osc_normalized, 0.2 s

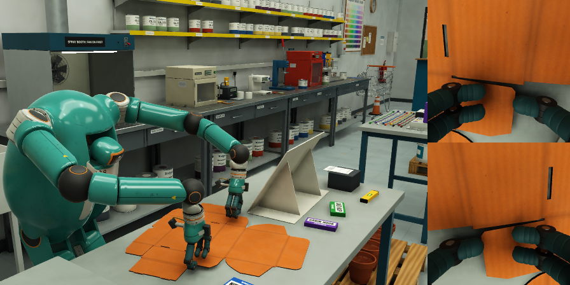R 563 -180 810, 1 18 -98, 4 98 18, 27, tips 0 -23 130, 12 21 131, -12 21 131. L 568 175 810, -1 -18 -98, 1 98 -18, 26, tips 0 23 130, 12 -21 130, -12 -21 130. Base. Camera 990 -1254 1438, -33 92 -23, 94 34 1

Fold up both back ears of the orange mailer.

[0.002, 0.004, 0.046, 0.066, -0.014, -0.008, 0.81, 0.000, 0.009, -0.005, 0.000, 0.000, 0.000, 0.000, 0.000, 0.000, -0.003, 0.000, 0.046, -0.069, 0.001, -0.004, 0.83, 0.000, 0.000, 0.000, 0.000, 0.000, 0.000, 0.000, 0.000, 0.000, 0.000, 0.000, 0.000]
